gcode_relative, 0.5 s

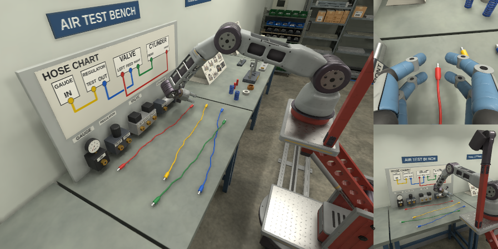R 837 -47 932, -6 -81 -59, -100 7 0, 30, tips 18 -23 147, 18 23 146, -18 23 146, -18 -23 146. Camera 334 946 1556, 37 -71 -60, -88 -47 0

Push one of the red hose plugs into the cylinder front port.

G91 G1 X-1.2 Y-6.8 Z-13.6 A0.0 B0.0 C0.0 S22.1
M100 (thumb) 0.0 5.1 -0.6
M100 (index) 0.0 -3.8 0.3
M100 (middle) 0.0 -3.8 0.3
M100 (ring) 0.0 3.8 0.3
